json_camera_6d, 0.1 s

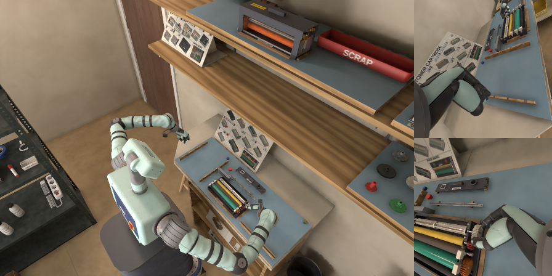R 239 389 1490, -77 1 64, 64 2 77, 16, tips 13 19 104, 13 58 105, 5 37 54. L -145 27 1689, 4 67 74, -99 -6 10, 0, tips 18 -37 68, 15 -39 104, 5 -36 63. Base. Camera 1418, -3 -67 -74
{"right": {"position": [0.239, 0.389, 1.490], "rotation": [0.001, -1.000, 0.022, 0.641, 0.017, 0.768], "gripper": 0.016, "thumb": [0.013, 0.019, 0.104], "index": [0.013, 0.058, 0.105], "middle": [0.005, 0.037, 0.054]}, "left": {"position": [-0.145, 0.027, 1.689], "rotation": [-0.109, 0.741, -0.662, -0.993, -0.057, 0.100], "gripper": 0.000, "thumb": [0.018, -0.037, 0.068], "index": [0.015, -0.039, 0.104], "middle": [0.005, -0.036, 0.063]}, "base": [0.000, 0.000, 0.000]}

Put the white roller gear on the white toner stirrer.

{"right": {"position": [0.238, 0.388, 1.491], "rotation": [-0.001, -1.000, 0.022, 0.642, 0.016, 0.767], "gripper": 0.001, "thumb": [0.014, 0.028, 0.102], "index": [0.014, 0.050, 0.103], "middle": [0.005, 0.037, 0.054]}, "left": {"position": [-0.145, 0.027, 1.689], "rotation": [-0.109, 0.741, -0.662, -0.993, -0.057, 0.100], "gripper": 0.000, "thumb": [0.018, -0.037, 0.068], "index": [0.015, -0.040, 0.105], "middle": [0.005, -0.036, 0.063]}, "base": [0.000, 0.000, 0.000]}
